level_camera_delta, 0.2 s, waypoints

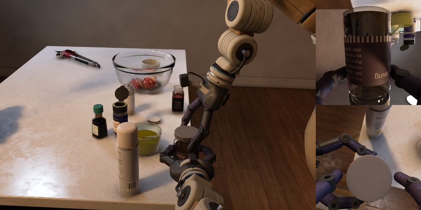R 77 418 710, -41 91 -6, -13 0 99, 76, tips 0 -46 146, 0 46 146. L 75 453 706, -2 15 99, -100 0 -2, 54, tips 0 36 146, 0 -35 146. Camera 581, 1 43 90, 100 -1 0

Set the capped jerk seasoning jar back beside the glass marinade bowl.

R500501501500500500490t500505500i500496500 L500499500500500500485t500465487i500550478
